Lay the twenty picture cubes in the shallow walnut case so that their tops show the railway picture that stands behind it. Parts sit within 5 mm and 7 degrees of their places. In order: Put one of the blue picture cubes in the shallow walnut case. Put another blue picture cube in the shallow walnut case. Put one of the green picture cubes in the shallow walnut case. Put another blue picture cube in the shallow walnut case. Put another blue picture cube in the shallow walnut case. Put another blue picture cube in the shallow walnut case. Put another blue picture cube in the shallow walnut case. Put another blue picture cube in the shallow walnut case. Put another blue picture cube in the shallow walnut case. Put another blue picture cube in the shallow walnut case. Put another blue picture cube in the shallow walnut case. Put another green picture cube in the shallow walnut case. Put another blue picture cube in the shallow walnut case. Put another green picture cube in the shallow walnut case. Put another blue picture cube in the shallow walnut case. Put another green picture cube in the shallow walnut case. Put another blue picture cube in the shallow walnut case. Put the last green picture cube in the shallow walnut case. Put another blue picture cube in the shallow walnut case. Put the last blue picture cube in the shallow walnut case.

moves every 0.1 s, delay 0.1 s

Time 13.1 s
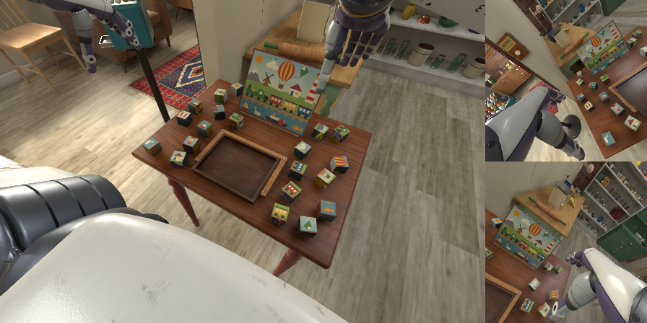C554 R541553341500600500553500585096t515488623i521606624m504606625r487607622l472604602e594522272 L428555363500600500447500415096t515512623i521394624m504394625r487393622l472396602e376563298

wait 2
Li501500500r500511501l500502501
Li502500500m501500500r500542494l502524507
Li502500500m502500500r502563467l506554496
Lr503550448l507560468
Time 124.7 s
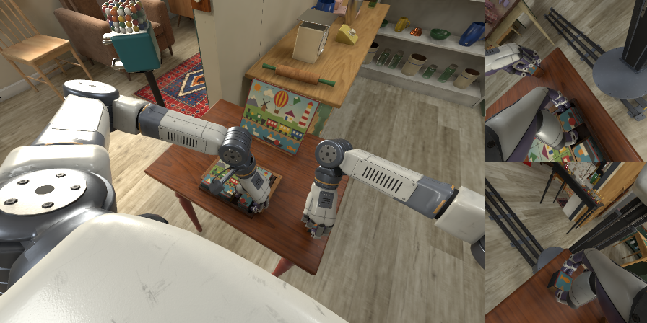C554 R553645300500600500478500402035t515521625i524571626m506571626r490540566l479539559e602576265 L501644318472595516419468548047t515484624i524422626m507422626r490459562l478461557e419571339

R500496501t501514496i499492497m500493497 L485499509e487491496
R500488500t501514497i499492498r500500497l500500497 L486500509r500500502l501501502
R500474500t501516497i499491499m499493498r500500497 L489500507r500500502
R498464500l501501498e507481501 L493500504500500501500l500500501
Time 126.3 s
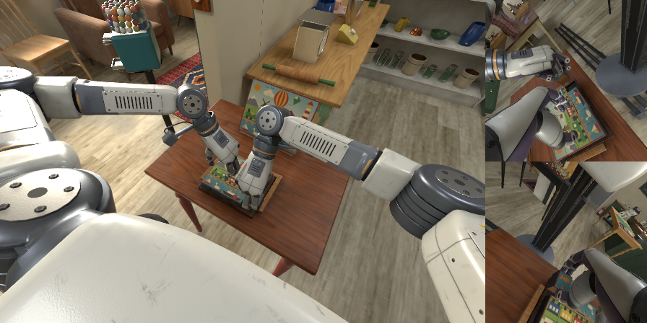C554 R507630313501600500451500413033t515521625i524569626m506570626r490542557l478541551e573573282 L480626338487599508415485550047t515484624i524422626m507422626r490460566l479461560e393555324

R496502502500501501500i499493498r500501499 L457494546496500493500
Rt501515497i499492498 L457498545496500493500
Rt502516497 L464501537497500495500
L473502528498500497500
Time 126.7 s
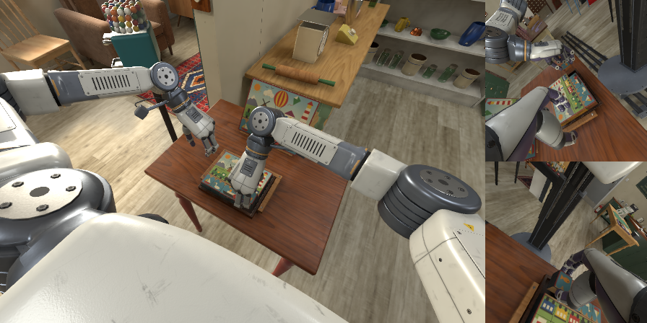C554 R503631314500600500449500414034t515521624i524569626m507570625r490543556l478541551e570574283 L464623355496600502414496551047t515484624i524422626m507422626r490460566l479461560e388553318

L484502517499500498500
L491502509
Rm499494498
hold
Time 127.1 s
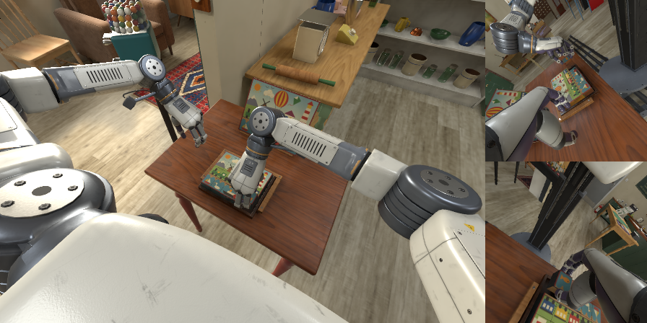C554 R503631314500600500449500414033t516521624i524569626m507570625r490543556l478541551e570574283 L456624363500600500414500551047t515484624i524422626m507422626r490460566l479461560e388553319

hold
hold
hold
R500509499
R501518499501501499500
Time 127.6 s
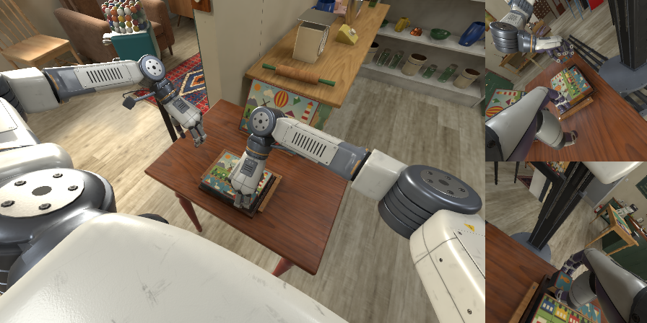C554 R503632314500600500449500414033t516521624i524569626m506570625r490543556l478541551e570574283 L456624363500600500414500551047t515484624i524422626m507422626r490460566l479461560e388553319

R500522502
R498518506
R497513506
R499509503
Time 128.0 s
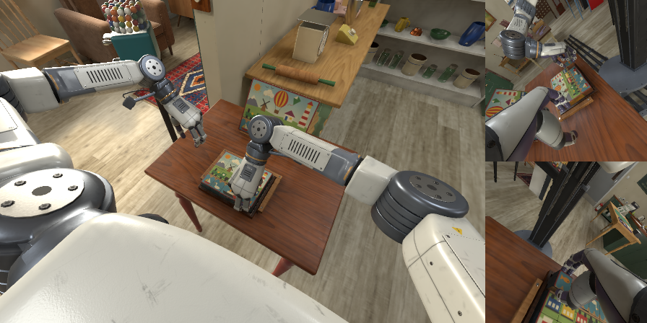C554 R503639315500600500448501415033t516521624i524569626m506570625r490543556l478541551e568577282 L456624363500600500414500551047t515484624i524422626m507422626r490460566l479461560e388553319

R500506501e498507498
Rt501512498i499494499m500495499e498508497
R500502500t500504500i500498500m500498500
Rt500499500i500501500m500501500
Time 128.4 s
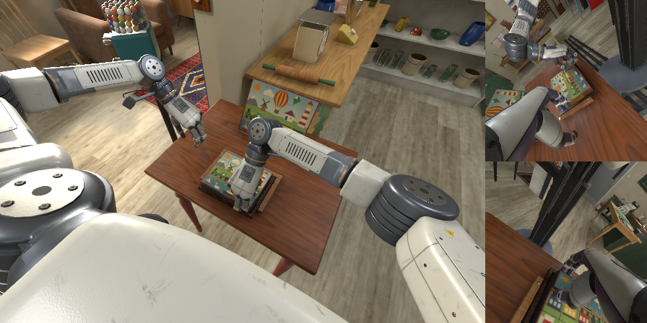C554 R503641316501600501448501415034t516521624i523570626m506570626r490543556l478541551e567580282 L456624363500600500414500551047t515484624i524422626m507422626r490460566l479461560e388553319

Rt500497500i500503500m500503500
Rt500495500i500505500m500505500
Rt499492500i500508499m500507499r500500503l500499502
Rt499492500i500505499m500505499r500499504l500498505
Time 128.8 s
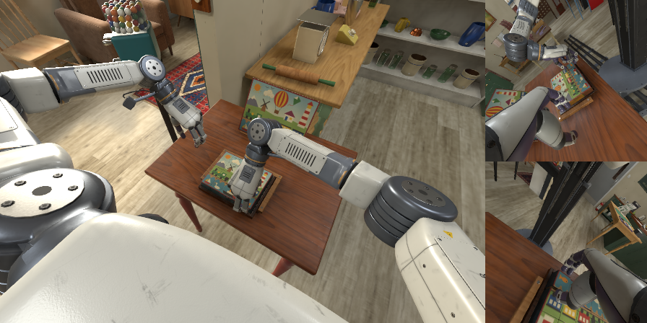C554 R503641316501600501448501415040t516520624i524574626m506574626r490543556l478541551e567580282 L456624363500600500414500551047t515484624i524422626m507422626r490460566l479461560e388553319

Rt499492500r500498507l500499504
Rr500499504
Rr500501503l501500502
R500500500r500500502
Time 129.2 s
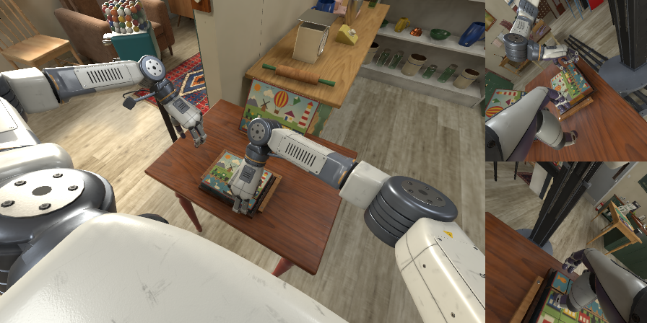C554 R503641316501600501448501415051t515513624i524578625m506578625r490541563l478540556e567580282 L456624363500600500414500551047t515484624i524422626m507422626r490460566l479461560e388553319

R500495500t499499500r500500502l500500502
R500489500l500500502
R500486500t500503500r500499501
R501486500499501501500t501504500r500499501
R505487499499506501500r500499501
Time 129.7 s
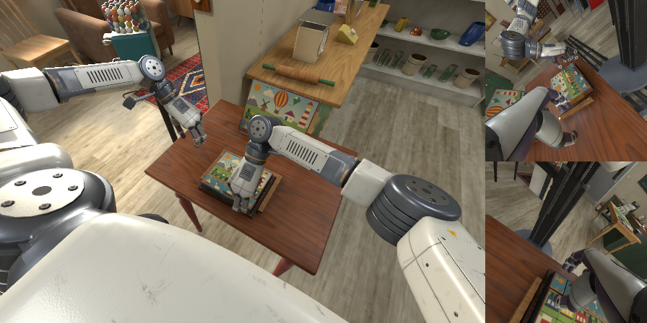C554 R503638316501600501448501415051t514512624i524578625m506578625r490541565l478540559e567579282 L456624363500600500414500551047t515484624i524422626m507422626r490460566l479461560e388553319

R511488499500514500500l501499501
R518487498500523500500t500501500
R523485498500530500500e547498483
R526484497500534500500
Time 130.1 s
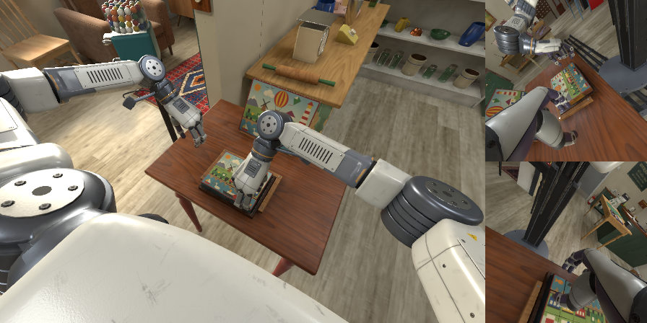C554 R506633315500600500435501424048t515515624i524578625m506578625r490540566l479539560e575579279 L456624363500600500414500551047t515484624i524422626m507422626r490460566l479461560e388553319

R526485497500535500500
R526486497500535501500
R525489497500535501500
R526491497500535500500
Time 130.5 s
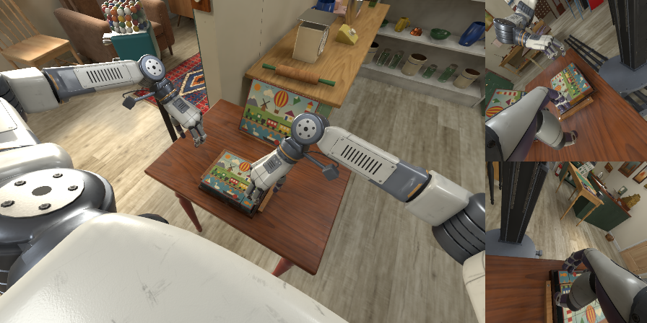C554 R515628315501600500411501455048t515516624i524578625m506578625r490540566l479539560e594578270 L456624363500600500414500551047t515484624i524422626m507422626r490460566l479461560e388553319

R526493497500535500500e537495469
R526494497500535500500e534493469
R525496497500534501500e530494469
R521498497500528501500
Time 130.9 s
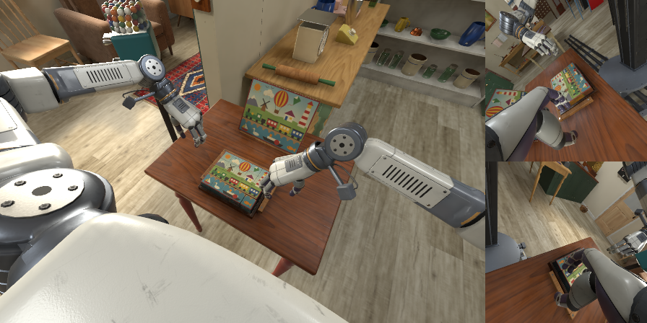C554 R526624313501600501400501505048t515516624i524578625m506578625r490540566l479539560e608576259 L456624363500600500414500551047t515484624i524422626m507422626r490460566l479461560e388553319

R515500498500521501500
R509500499500513500500
R505501500500507500500
R502500500500503499500
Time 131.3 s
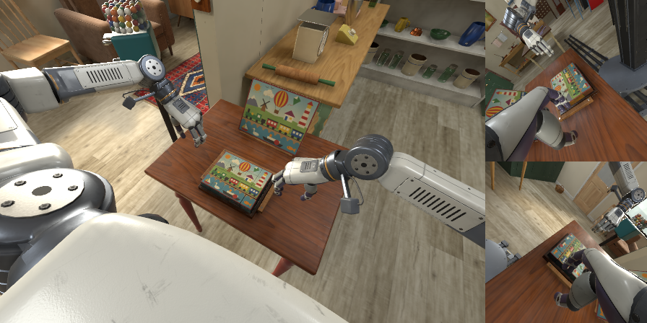C554 R532624313500600501406499535048t515516624i524578625m506578625r490540566l479539560e615576250 L456624363500600500414500551047t515484624i524422626m507422626r490460566l479461560e388553319

hold
hold
hold
hold
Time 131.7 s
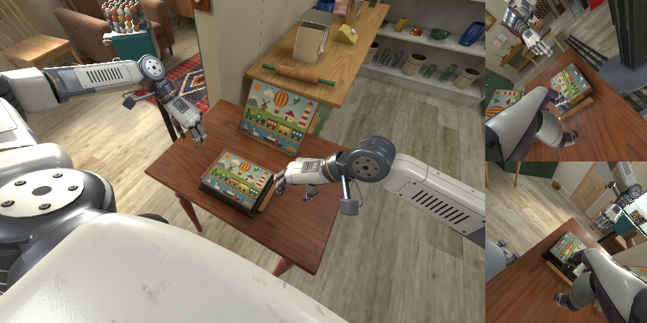C554 R533624313500600501407500538048t515516624i524578625m506578625r490540566l479539560e616575250 L456624363500600500414500551047t515484624i524422626m507422626r490460566l479461560e388553319

hold
hold
hold
hold
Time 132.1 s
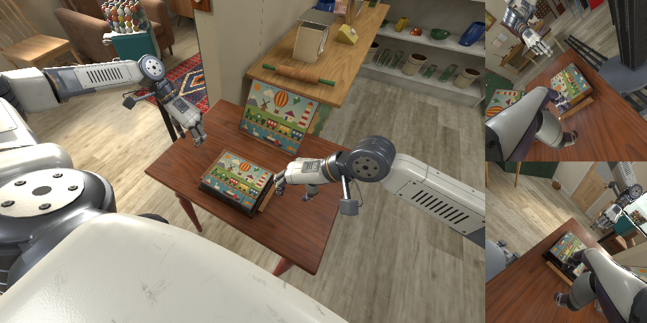C554 R533624313501600501407500538048t515516624i524578625m506578625r490540566l479539560e616575250 L456624363500600500414500551047t515484624i524422626m507422626r490460566l479461560e388553319

hold
hold
hold
hold
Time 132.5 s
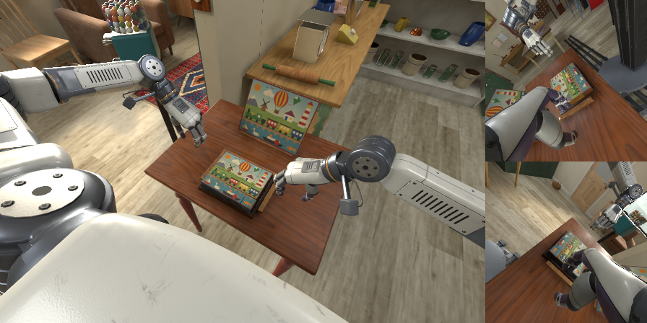C554 R533624313501600501407500538048t515516624i524578625m506578625r490540566l479539560e616575250 L456624363500600500414500551047t515484624i524422626m507422626r490460566l479461560e388553319

done
